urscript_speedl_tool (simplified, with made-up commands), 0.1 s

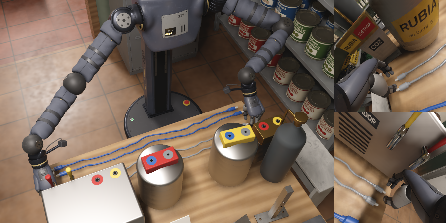R -430 1317 601, -2 100 -1, 41 0 -91, 28, tips 15 25 124, 24 68 125, 6 69 125, -10 40 66, -21 39 59. L 382 1318 942, 3 100 1, -39 0 92, 28, tips 15 -25 124, 24 -68 125, 6 -69 125, -10 -40 66, -21 -39 60. Base. Camera 2165, 1 80 60, 100 -1 0

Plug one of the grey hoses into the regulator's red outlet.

right: speedl(in_tool([0.032, 0.031, 0.058, 0.00, 0.00, 0.00]), a=5)
right: rq_move(179)
right: set_thumb([0.000, 0.000, 0.000])
right: set_index([0.000, 0.000, 0.000])
right: set_middle([0.000, 0.000, 0.000])
right: set_ring([0.000, 0.000, 0.000])
right: set_little([0.000, 0.000, 0.000])
left: speedl(in_tool([0.030, -0.023, 0.050, 0.00, 0.00, 0.00]), a=5)
left: rq_move(179)
left: set_thumb([0.000, 0.000, 0.000])
left: set_index([0.000, 0.000, 0.000])
left: set_middle([0.000, 0.000, 0.000])
left: set_ring([0.000, 0.000, 0.000])
left: set_little([0.000, 0.000, 0.000])
set_base([0.000, 0.000, 0.00])
